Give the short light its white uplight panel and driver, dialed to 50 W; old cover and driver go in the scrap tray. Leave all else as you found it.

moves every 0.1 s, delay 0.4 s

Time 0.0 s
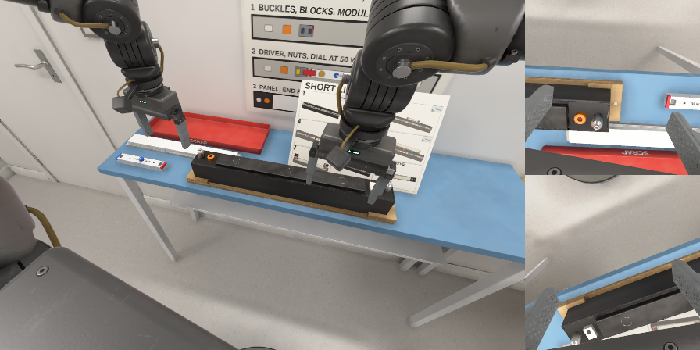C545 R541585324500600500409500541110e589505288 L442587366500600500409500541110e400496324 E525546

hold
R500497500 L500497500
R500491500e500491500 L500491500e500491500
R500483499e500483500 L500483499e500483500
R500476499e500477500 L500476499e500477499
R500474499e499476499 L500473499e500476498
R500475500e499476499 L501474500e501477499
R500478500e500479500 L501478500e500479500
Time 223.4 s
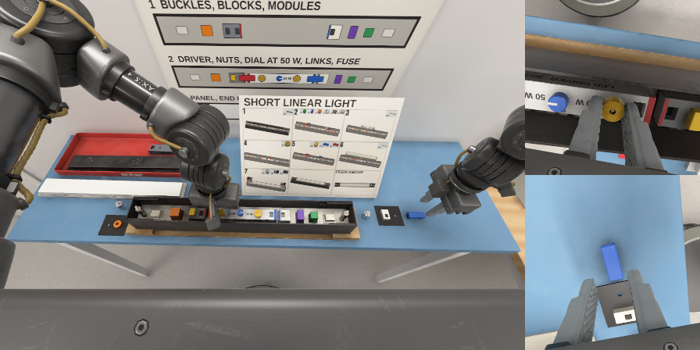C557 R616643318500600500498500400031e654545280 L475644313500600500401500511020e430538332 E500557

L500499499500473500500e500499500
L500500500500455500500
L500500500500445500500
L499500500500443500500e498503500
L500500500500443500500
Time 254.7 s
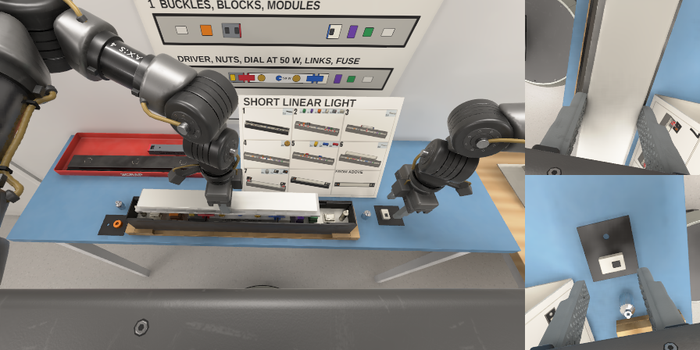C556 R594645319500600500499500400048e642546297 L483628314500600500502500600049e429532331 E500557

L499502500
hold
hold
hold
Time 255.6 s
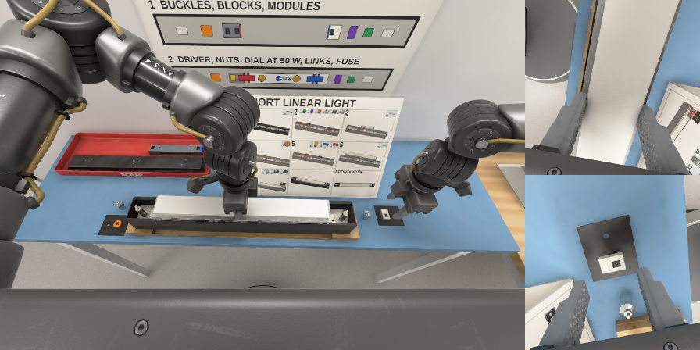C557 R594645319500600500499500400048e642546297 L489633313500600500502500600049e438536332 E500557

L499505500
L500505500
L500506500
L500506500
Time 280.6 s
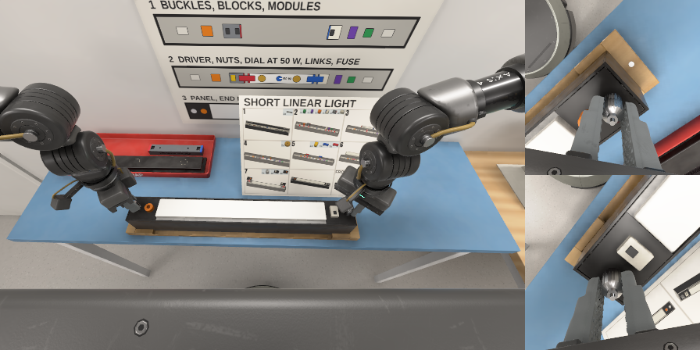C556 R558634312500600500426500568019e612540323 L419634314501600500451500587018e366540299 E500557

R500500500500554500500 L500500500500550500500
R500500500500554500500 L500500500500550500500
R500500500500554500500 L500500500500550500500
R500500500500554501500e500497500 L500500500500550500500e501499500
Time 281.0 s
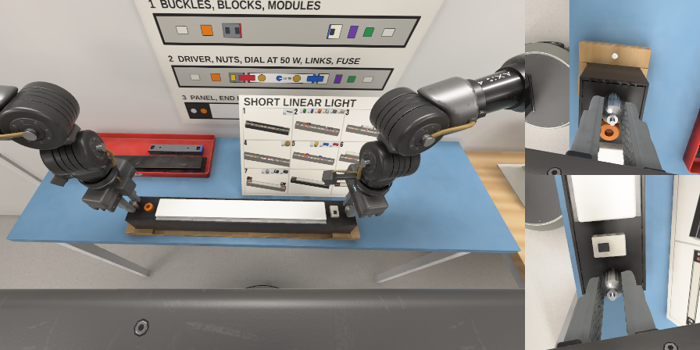C556 R558634312500600500497500600019e612540323 L419634314501600500523500597018e366540299 E500557

R500500500500555501500 L500500500500551500500
R500500500500554500500 L500500500500550500500
R500500500500554500500 L500500500500550500500e499498500
R500500500500554500500 L500500500500550500500
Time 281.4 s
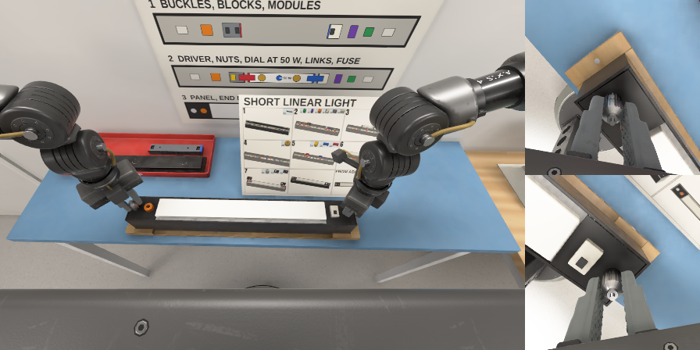C556 R558634312501600500568500573019e611539323 L419634314500600500582500557018e366539299 E500557

R500500500500554500500e499498500 L500500500500551500500
R500500500500554500500 L500500500500551500500
R500500500500555500500 L500500500500551500500e499499500
R500500500500555500500 L500500500500551500500
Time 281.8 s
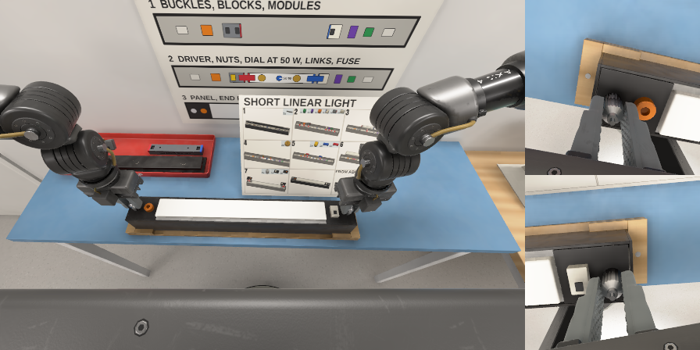C556 R558634312500600500600500504019e611538323 L419634314500600500599500488018e367539299 E500557

R500500500500555500500e501498500 L500500500500551500500
R500500500500553500500 L500500500500550500500
R500500500500553500500e499496500 L500500500500549500500e499498500
R500500500500555500500 L500500500500550500500
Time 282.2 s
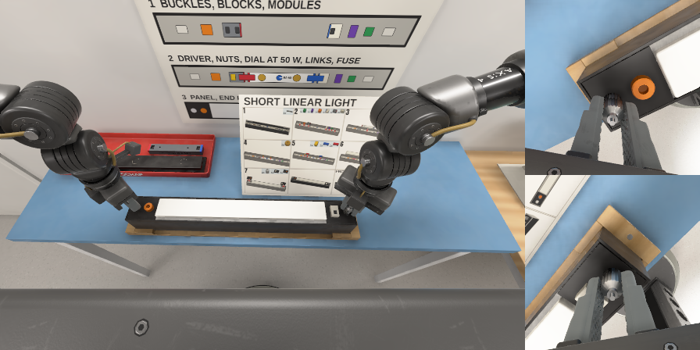C556 R558634312500600500573500431019e611538323 L419634314500600500565500424018e367539300 E500557

R500500500500555500500 L500500500500551500500
R500500500500554500500 L500500500500550500500e498498499
R500500500500554500500 L500500500500551500500
R500500500500554500500e500498500 L500500500500550500500
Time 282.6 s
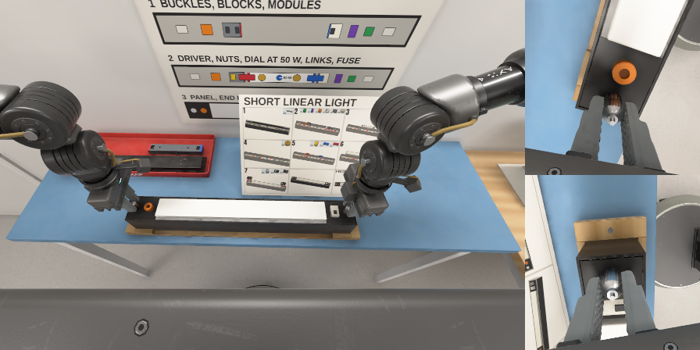C556 R558634312500600500503500400019e611537323 L419634314499600500499500400018e367539300 E500557

R500500500500550500500 L500500500500547500500
R500500500500533500500 L500500500500530500500
L500500500499511500500
hold
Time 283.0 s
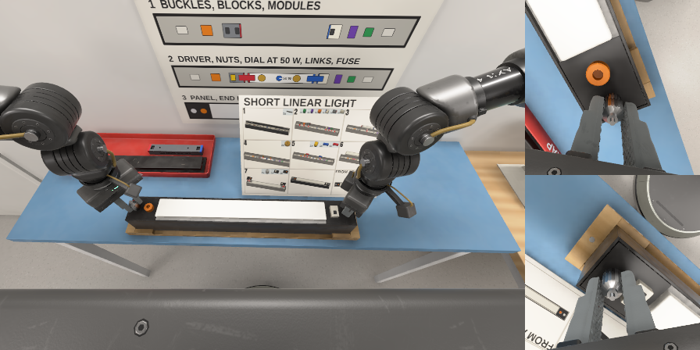C556 R558634312500600500432500427019e610537323 L419634314500600501432500427018e367539300 E500557

L500500500500500500500
hold
hold
R500499500500497500515 L500500500500497500515
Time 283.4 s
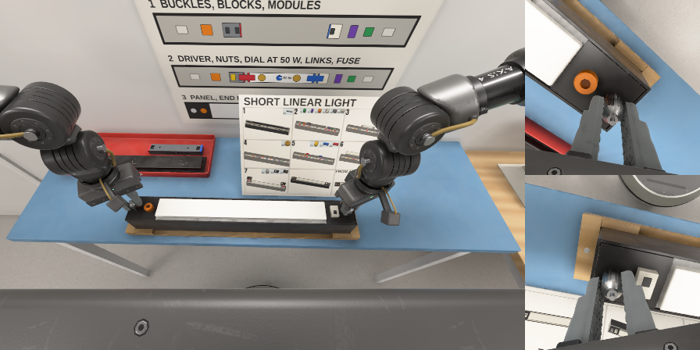C556 R558634312500600500409500458019e611536323 L419634314500600500411500455018e366539299 E500557

R500499500500491500507 L500500500500492500508
R500499500500473500500e500499500 L500501500500475500500
R500499500500455500500 L500501500500457500500
R500500500500445500500e499499500 L500500500500449500500e500497501
R500500500500443500500 L500499500500447500500
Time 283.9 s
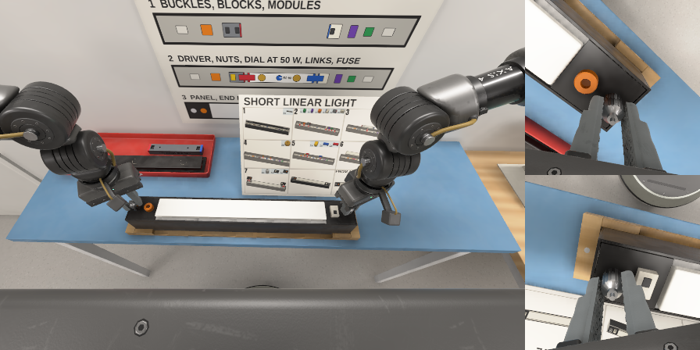C556 R558634312500600500410500455019e610536323 L419634314500600500412500453027e366539299 E500557

R500500500501443500500 L500499500500447500500
R500500499500443500500 L500500500500447500500
R500500499500442500500e500500500 L500500499500447500500e502499501
R500500500500443500500 L500500499500446500500
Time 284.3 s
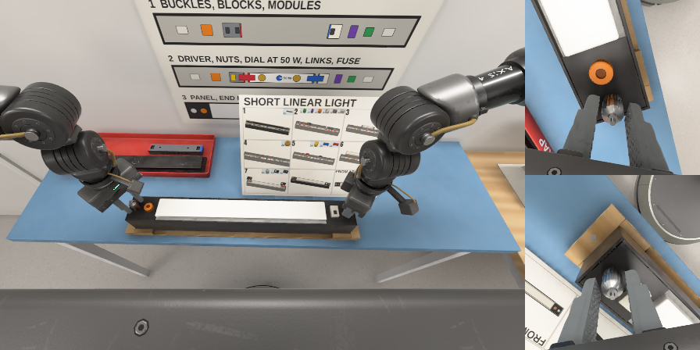C556 R558634312500600500455500411026e611536323 L419634314500600500454500411026e367539299 E500557

R500500500500443500500 L500500500500446500500
R500500500500443500500 L500500500500447500500
R500500500500443500500e501500500 L500500500500448500500e501498501
R501500500500443500500 L500500500500448500500
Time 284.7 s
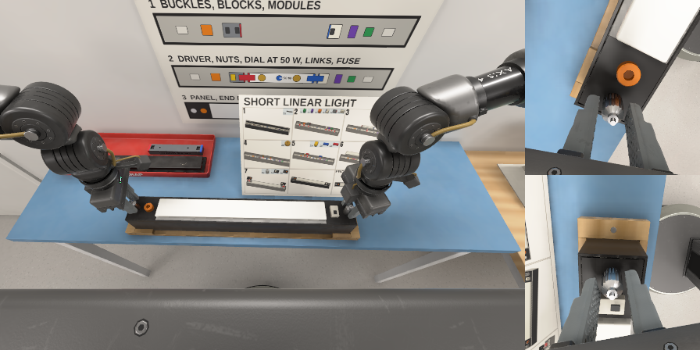C556 R558634312500600500536500407026e611537323 L419634314500600500530500404026e367539299 E500557

R500500500500443500500 L500500500500447500500
R500500500500444500500e502501500 L500500500500447500500
R500500500500443500500 L500500500500447500500
R500500500500443500500e501500499 L500500500500447500500e501497502
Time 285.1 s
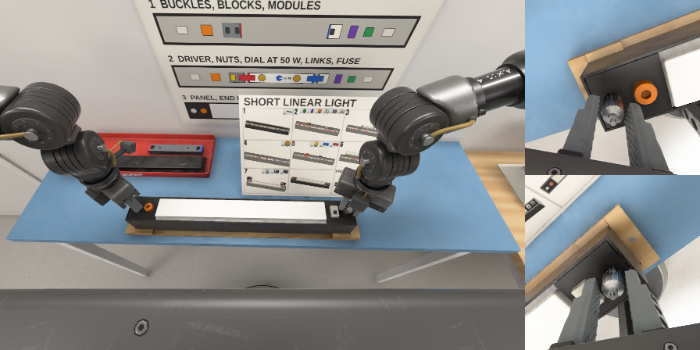C556 R558634312500600500593500464026e611538323 L419634314500600500588500452026e366540299 E500557

R500500500500443501500 L500500499500447500500
R500500500500443501500 L501499500500447500500
R500500500500443500500e501501500 L501499500499447500500
R500500500500443500500 L500500500499447500500
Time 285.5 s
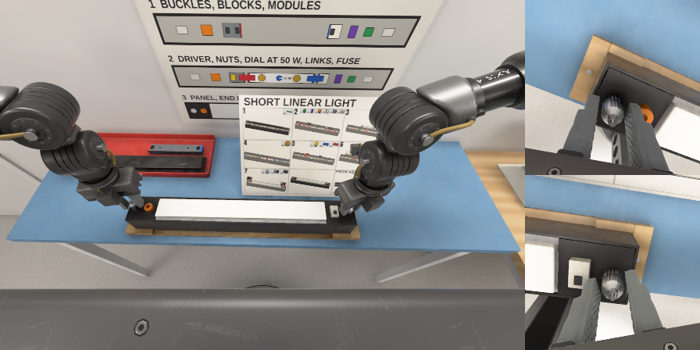C556 R558634312501600500590500544026e611538323 L419634314501600500596499527026e366540299 E500557

R500500500500443500500 L499500500500447500500
R500500499500443500500e500499500 L500500500500447501500e500498502
R500500499500443500500 L500500499500447500500
R500499500500443500500 L500500500500447500500
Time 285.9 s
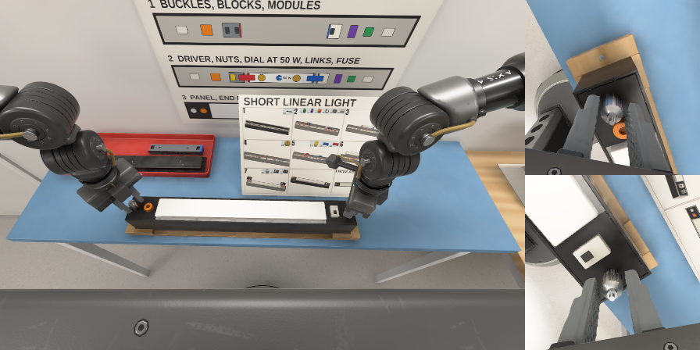C556 R558634312500600500528500596026e611539323 L419634314501600500550500586026e366539299 E500557

R500500500500443500500 L500500500500446500500e502500501
R500500500500447500484 L500500500500451500484
R500500500500468500500 L500500500500471500500
R500500500500495500500 L500500500500496500500
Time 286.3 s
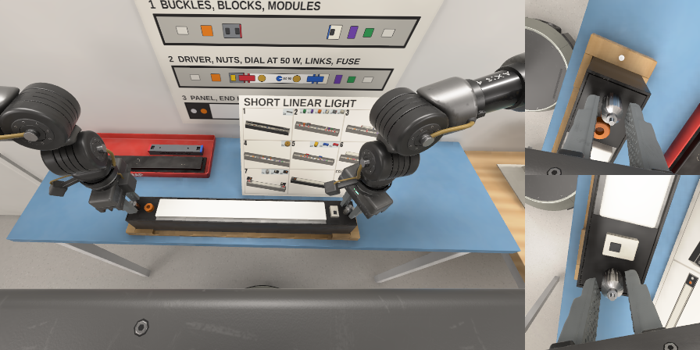C556 R558634312500600500448500586026e611539323 L419634314500600500476500597026e366540299 E500557

R500500500500525500500e499497500 L500499500500523500500
R500500500500546500500 L500499500500542500500e502498501
R500500500500555500500 L500499500500551500500
R500500500500557500500 L500499500500554500500
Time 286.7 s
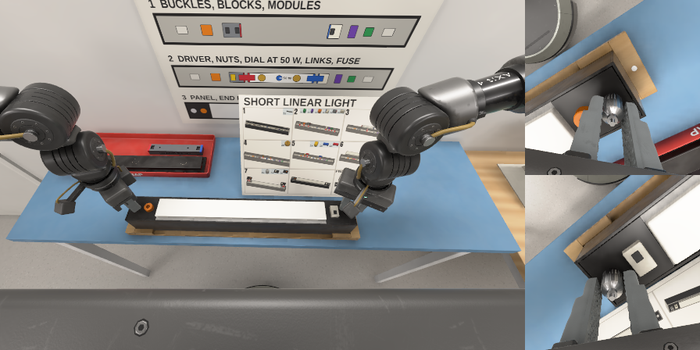C556 R558634312500600500410500543019e612540323 L419634314500600500429500571019e366540299 E500557

R500500500500557500500e499498500 L500499500500554500500e501499501
R500500500500558500500 L500499500500553500500
R500500500500557500500 L500499500500552500500
R500500500500558500500e499497500 L500499500500553500500e501498501
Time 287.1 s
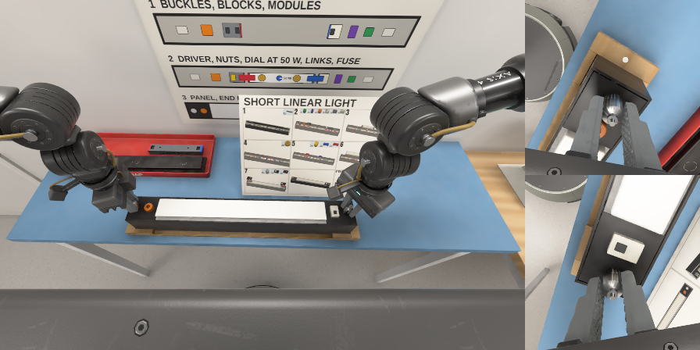C556 R558634312500600500463500593019e612540323 L419634314500600500491500600019e366540299 E500557

R500500500500557500500 L500499500500553500500
R500500500500557500500 L500499500500553500500
R500499500500558500500 L500499500500554500500
R500499500500558500500e499497500 L500499500500554500500e501498501
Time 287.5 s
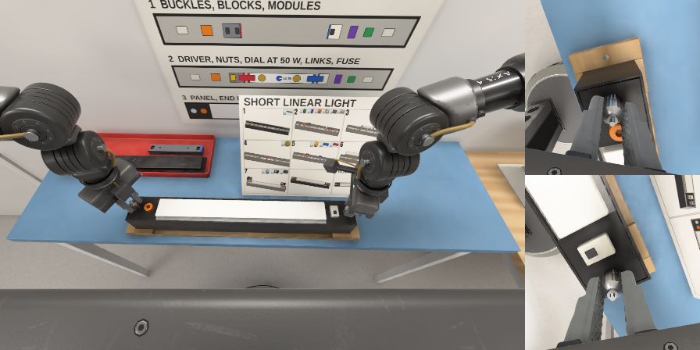C556 R558634312500600500534500594019e612539323 L419634314500600500555500583019e366540299 E500557

R500499500500557500500 L500499500500553500500
R500499500500557500500 L500499500500553500500
R500499500500557500500e499497500 L500499500500553500500e500498500
R500499500500557500500 L500499500500553500500
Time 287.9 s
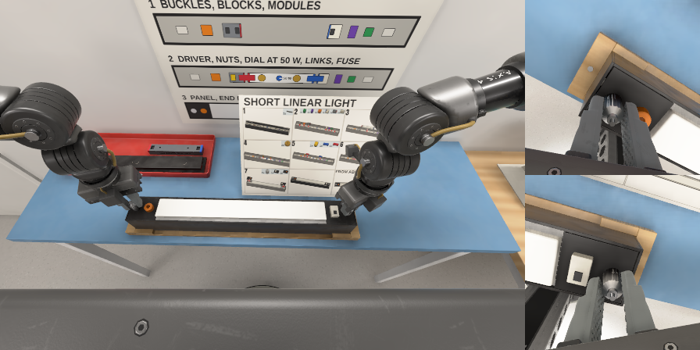C557 R558634312500600500593500538019e611539323 L419634314500600500598500521019e366540299 E500557

R500499500500557500500 L500499500500553500500
R500499500500558500500e499498500 L500499500500553500500
R500499500500558500500 L500499500500554500500
R500499500500557500500 L500499500500553500500e500498500
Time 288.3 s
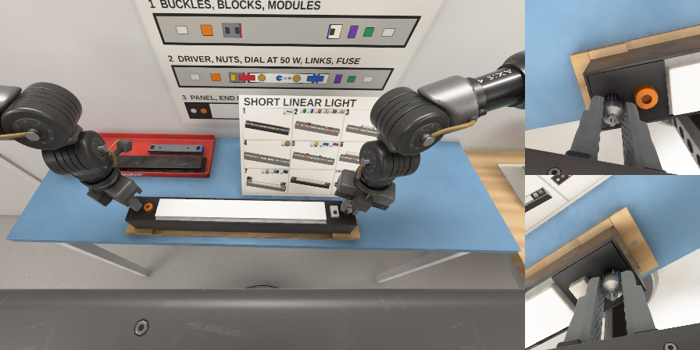C556 R558634312500600500590500457019e611538323 L419634314500600500585500447019e367539300 E500557

R500499500500557500500 L500499500500553500500
R500499500500557500500e499496500 L500499500500553500500
R500499500500557500500 L500499500500553500500e500498500
R500499500500557500500 L500499500500553500500
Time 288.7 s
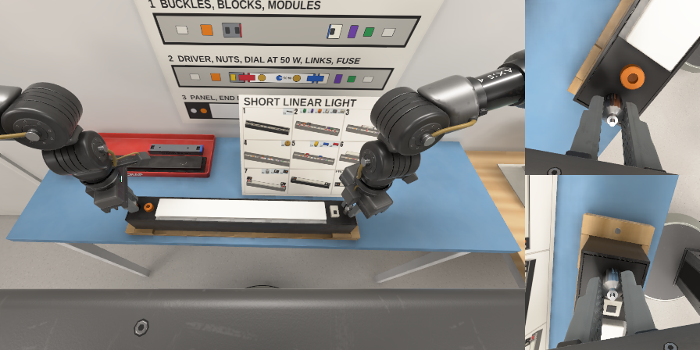C556 R558634312500600500529500404019e611537323 L419634314500600500524500403019e367540300 E500557

R500499500500558500500 L500499500500554500500
R500499500500554500500e499497500 L500499500500550500500e500498500
R500499500500534500500 L500499500500531500500
L500499500500512500500
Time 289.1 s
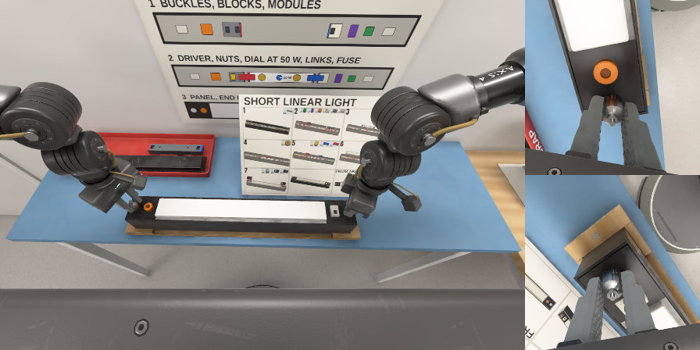C556 R558634312500600500450500414019e611536323 L419634314500600500450500414019e367539300 E500557

R500499500500502500500
hold
hold
hold
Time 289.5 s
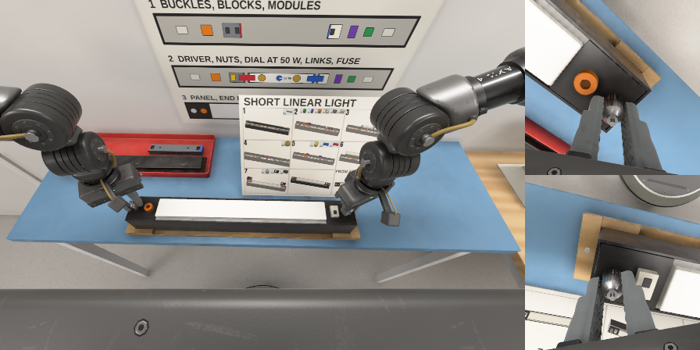C556 R558634312500600500409500459019e610536323 L419634314500600501411500455019e367539300 E500557

hold
R500498500 L500498500
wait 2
R500498500500497500514 L500498500500497500515
R500498500500491500508 L500498500500491500507
R500498500500474500500 L500497500500475500500
R500500499500456500500 L500498500500459500500
R500501499500447500500e501502500 L500500500500450500500
R500500500500445500500 L500501500500449500500
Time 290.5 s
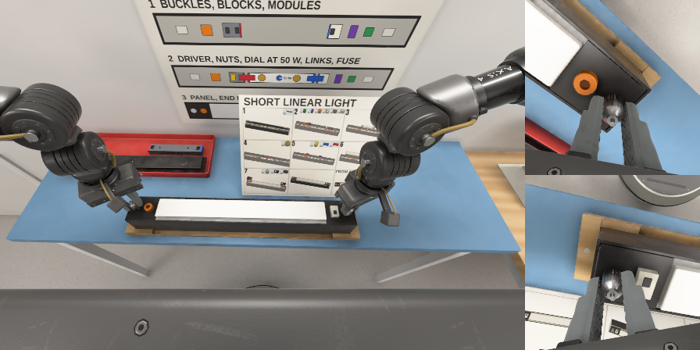C557 R558634312500600500409500458019e610536323 L419634314500600500411500454019e367539299 E500557

R500500500500444500500 L500500499500448500500e501497501
R500500500500444500500 L499500499500448500500
R500500500500445500500e500500500 L500500500500449500500
R501500499500444500500 L500500500500448500500
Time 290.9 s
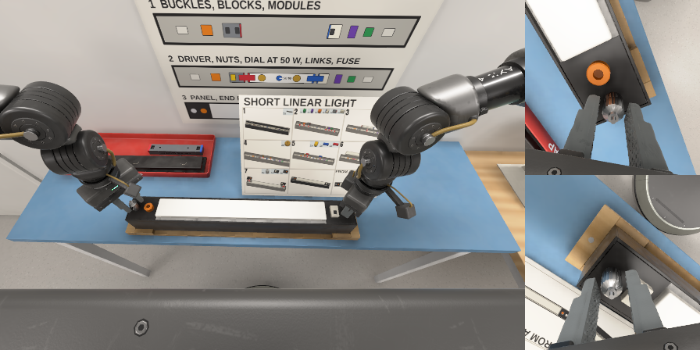C556 R558634312500600500444500417027e611536323 L419634314500600500445500416026e367539300 E500557

R500499500500444500500 L500499500500448500500e500499500
R500500500501445500500 L500499500500449500500
R500500500501444500500e498499501 L500500500500448500500
R500500500500444500500 L500500499500448500500
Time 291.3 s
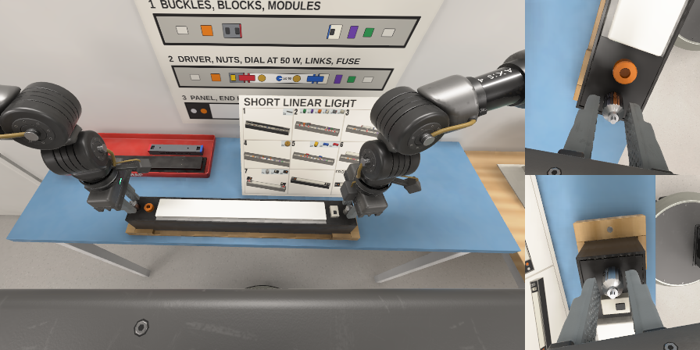C556 R558634312500600500521500402027e611537323 L419634314500600500517500401026e367539300 E500557

R500499500500445500500 L500500499500449500500
R500500499500445500500 L500500499500448500500e501500500
R500500500500445500500 L500500500500449500500
R501500500500444500500e499499500 L501500500500448500500
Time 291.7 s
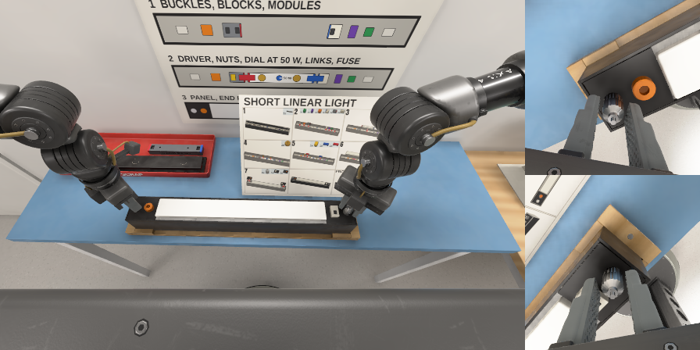C556 R558634312500600500586500448027e611538323 L419634314500600500580500440026e367539299 E500557

R501500500500444500500 L500500500500448500500
R500500500500445500500 L500500500500449500500
R500500500500445500500 L500500500500449500500e500498500
R500500500500444500500 L500499500500448500500
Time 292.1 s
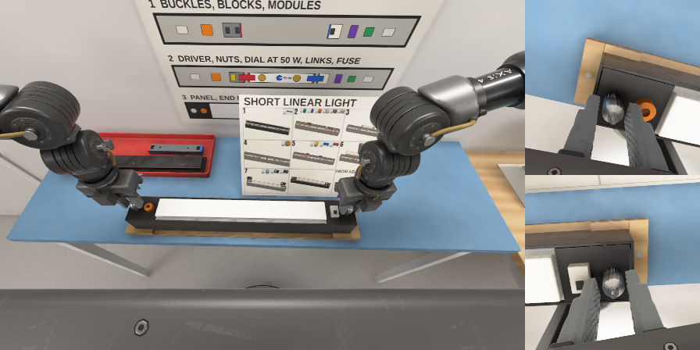C556 R558634312500600500597500526027e611538323 L419634314500600500599500510026e366539299 E500557

R500500500500445500500e501500500 L500499500500448500500
R500500499500445500500 L500500500500448500500
R500499500500445500500 L500500500500449500500
R500500500500444500500e501501499 L500500500499449500500e500498501
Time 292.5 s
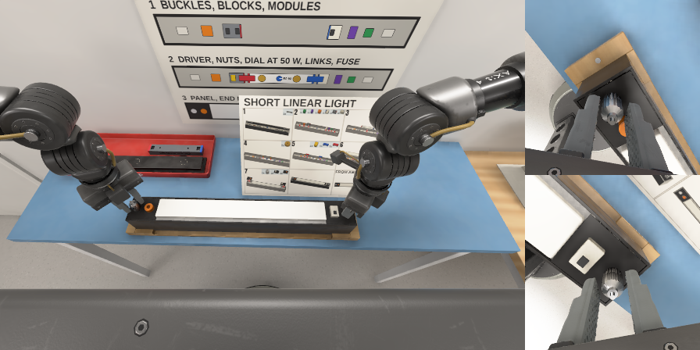C556 R558634312500600500548500588027e611539323 L419634314500600500566500576026e366540299 E500557

R500500500500445500500 L500500500499449500500
R500500500500448500484 L501500500500452500484
R500500500500470500500 L501500499500472500500
R500500500500496500500 L500499499500497500500
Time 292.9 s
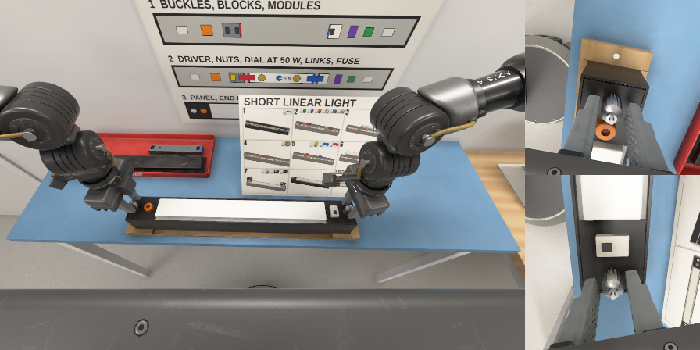C556 R558634312500600500470500595027e612540323 L419634314500600501496500600026e366540299 E500557

R500500500500524500500 L499500500500523500500
R500500500500544500500e499496500 L499500500500541500500e501497501
R500500500500554500500 L499499500500550500500
R500500500500555500500 L499499500500552500500
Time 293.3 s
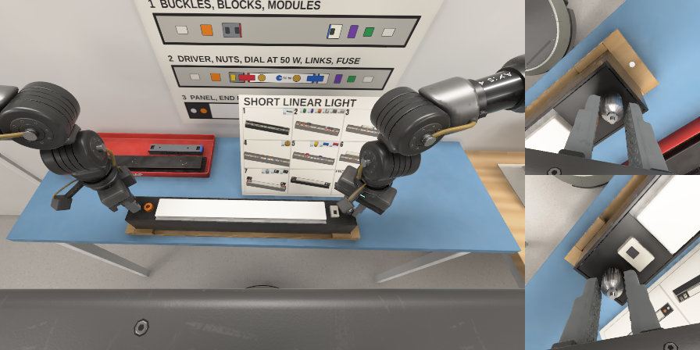C556 R558634312500600500418500557020e612540323 L419634314500600500439500579019e366540299 E500557

R500499500500555500500 L499499500500552500500
R500499500500556500500e499497500 L499499500500552500500e501497501
R500499500500556500500 L499499500500552500500
R500499500500556500500 L499499500500553500500
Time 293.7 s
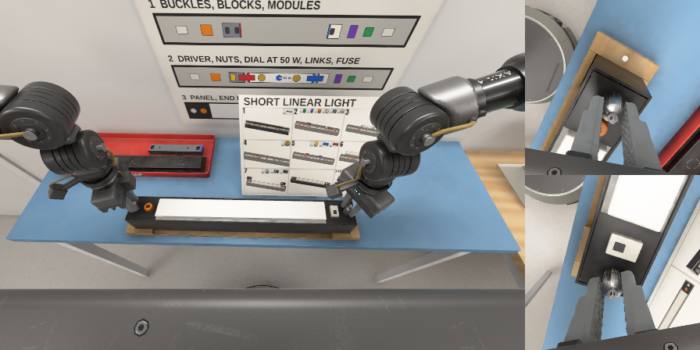C556 R558634312500600500457500590019e611539323 L419634314500600500483500599018e366539299 E500557

R500499500500556500500e500496500 L499499501500553500500
R500499500500556500500 L499499501500553500500
R500499500500555500500 L500499501500552500500
R500499500500555500500 L500499501500552500500e501498501
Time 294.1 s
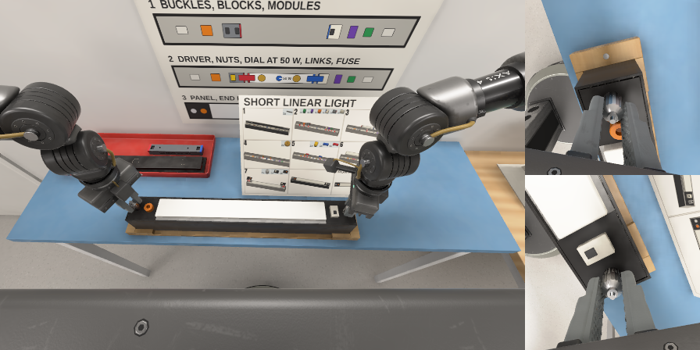C556 R558634312500600500536500593019e611539323 L419634314500600500555500584018e366539299 E500557

R500499500500555500500e499496500 L500499501500552500500
R500499500500556500500 L500499501500552500500
R500499500500556500500 L500499501500552499500
R500499500500555500500 L500499501500552499500e499497499
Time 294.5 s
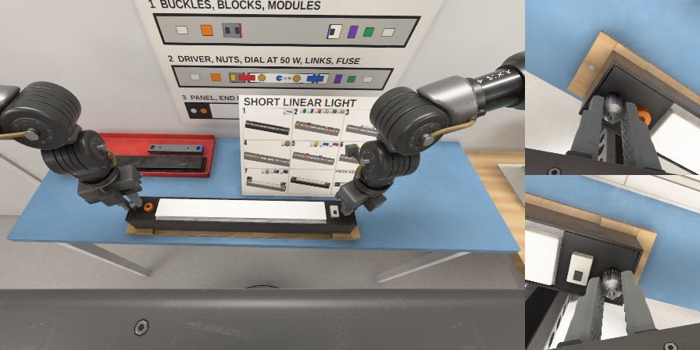C556 R558634312500600500592500539019e611539323 L419634314500600499597500523018e366540299 E500557

R500499500500555500500 L500499501500552499500
R500499500500556500500e499495500 L500499501500552500500
R500499500500556500500 L500499501500552499500
R500499500500555500500 L500499501500551499500
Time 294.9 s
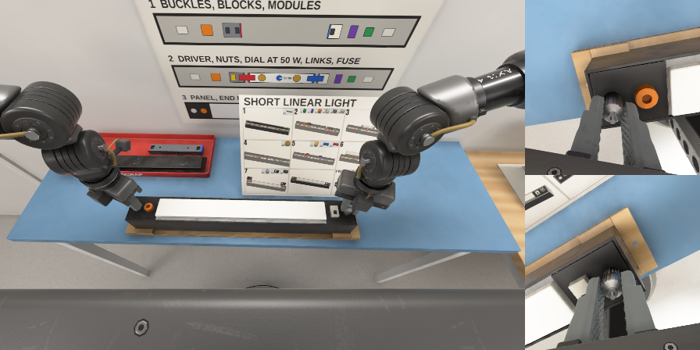C556 R558634312500600500592500460019e611538323 L419634314500600499587500450018e367539300 E500557

R500499500500555500500 L500499500500552500500e500499500
R500499500500556500500 L500499500500552500500
R500499500500555500500e499495500 L500499500500551500500
R500499500500556500500 L501499500500552500500e499499500
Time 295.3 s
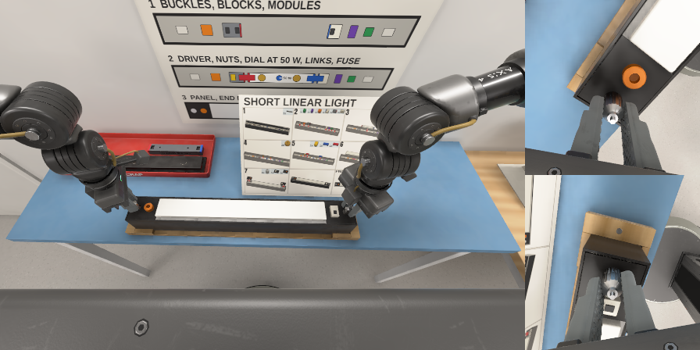C556 R558634312500600500535500406019e611537323 L419634314500600500529500404018e367539300 E500557

R500499500500556500500 L500499500500552500500
R500499500500551500500 L500499500500548500500e500498500
R500499500500533500500 L500499500500531500500
hold
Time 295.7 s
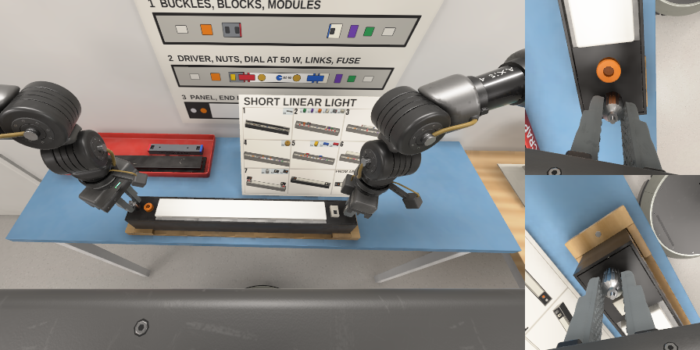C557 R558634312500600500457500410019e611536323 L419634314499600500457500410018e367539299 E500557

R500499500500502500500
hold
hold
R500499500500497500514 L500500500500497500515
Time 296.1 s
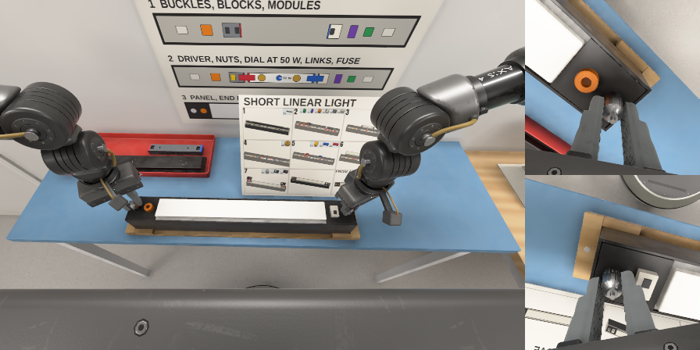C556 R558634312500600500409500458019e610536323 L419634314499600500411500454018e367539300 E500557

R500500500500491500508 L500500500500492500508
R500500500500475500500 L500501500500476500500
R500500500500458500500 L500501499500460500500
R500500499500449500500e499500500 L500500499500452500500e500499500
R500500499500447500500 L500500500500451500500
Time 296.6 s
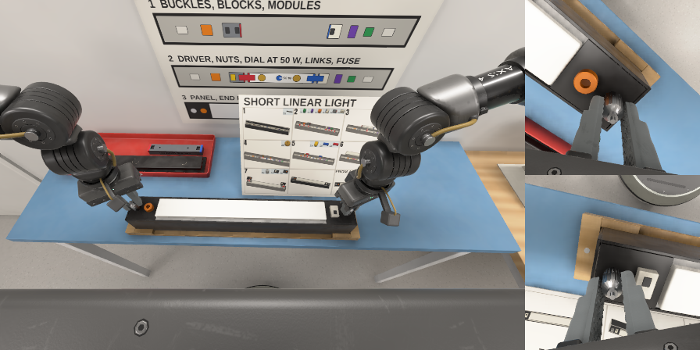C556 R558634312500600500409500458019e610536323 L419634314499600500411500454018e367539300 E500557

R500500500500447500500 L500500500500451500500
R500500500500447500500 L500500500500451500500e500500500
R500500500500446500500 L500500500500450500500
R500500500500447500500e500500500 L500499500500450500500
